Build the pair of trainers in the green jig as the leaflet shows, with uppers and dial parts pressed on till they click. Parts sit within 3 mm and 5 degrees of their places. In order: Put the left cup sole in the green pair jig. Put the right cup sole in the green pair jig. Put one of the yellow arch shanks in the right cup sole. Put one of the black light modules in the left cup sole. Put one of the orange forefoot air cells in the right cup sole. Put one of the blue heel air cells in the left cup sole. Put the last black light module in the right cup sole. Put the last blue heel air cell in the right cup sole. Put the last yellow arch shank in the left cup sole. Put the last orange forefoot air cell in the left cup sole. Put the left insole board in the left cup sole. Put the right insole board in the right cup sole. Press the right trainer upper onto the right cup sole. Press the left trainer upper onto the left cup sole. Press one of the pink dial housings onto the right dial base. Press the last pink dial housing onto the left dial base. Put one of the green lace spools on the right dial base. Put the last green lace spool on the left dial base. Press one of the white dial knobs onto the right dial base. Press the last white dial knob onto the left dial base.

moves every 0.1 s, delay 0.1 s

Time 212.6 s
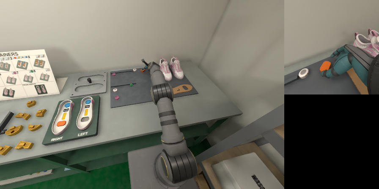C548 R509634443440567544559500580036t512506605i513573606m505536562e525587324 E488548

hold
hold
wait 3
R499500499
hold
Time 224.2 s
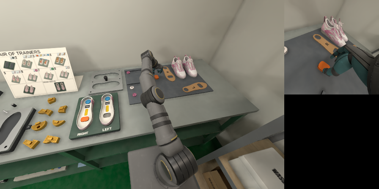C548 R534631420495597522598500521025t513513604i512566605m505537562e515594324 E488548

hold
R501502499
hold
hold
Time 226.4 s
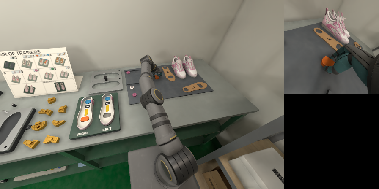C548 R533640421496598520598500520015t513520605i513560605m505537562e515598325 E488548

Rm500500497
Rm500500497
Rt501506499
Rm500500497
hold
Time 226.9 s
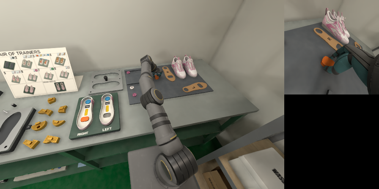C548 R533640421496598520598500520015t513521604i513559605m505537557e515598325 E488548

hold
R501497500m500501498
R500493500
R496482497500498500500
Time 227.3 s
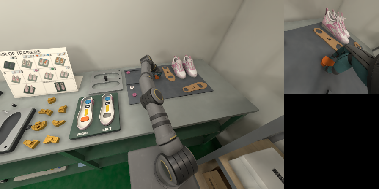C548 R533639421496598520598500520015t513521604i513559605m505537554e515598325 E488548

R489473493500496500500
R471474484500489500500
R454483476500484500500
R442492469500479500500e456464454
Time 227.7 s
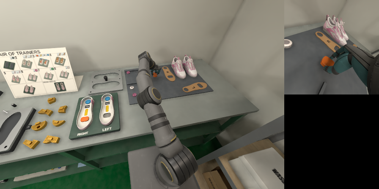C548 R524631416494598520595500531015t513521604i513559605m505538554e507588318 E488548

R439496466500478500500
R440497464500477500500
R441497462499477499500
R444497459499476499500
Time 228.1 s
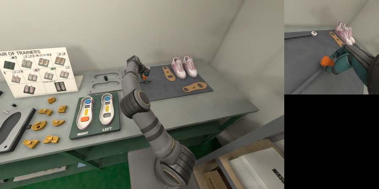C548 R505630405489598518585500553015t513521604i513559605m505538554e498579305 E488548

R446497456499476500500
R448497453500476500500
R450497451500476500500
R453497448499476500500
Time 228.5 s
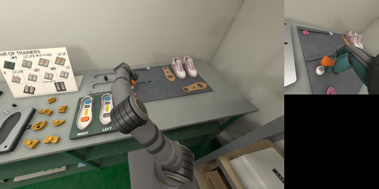C548 R483628387485598514562499579015t513521604i513559605m505538554e496567284 E488548

R456497446499476500500
R459497444499475500500
R462497442499475500500
R466496439499474500500
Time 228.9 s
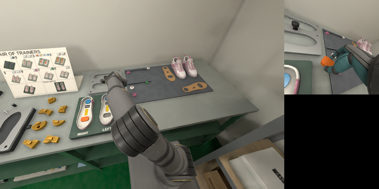C548 R467627366482598508535499594015t513521604i513559605m505538554e503559270 E488548

R470496438499474500500e537481474
R474496438500475500500e541483481
R478496439500476500500
R482502443499477500500
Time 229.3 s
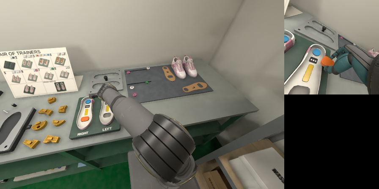C548 R458626346480598503508498600015t513521604i513559605m505538554e513554263 E488548

R485508449499479500500
R490514465499486500500
R495516481499493500500
R499512495
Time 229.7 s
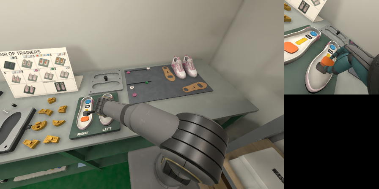C548 R453630330480598498485499599015t513521604i513559605m505538554e525551262 E488548

R500506500
hold
hold
hold
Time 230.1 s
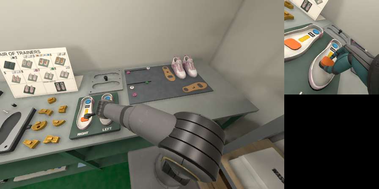C548 R452632329480598497484499599015t513521604i513559605m505538554e524551263 E488548

hold
hold
R501500502
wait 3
R501503500501499499500
